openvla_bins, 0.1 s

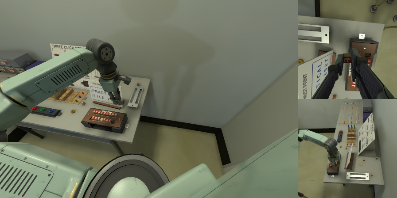R -156 4 538, 2 67 74, -10 74 -67, 15. Base. Camera 1344, 0 -66 -75

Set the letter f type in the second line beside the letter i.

122 146 126 127 132 131 0 128 128 128
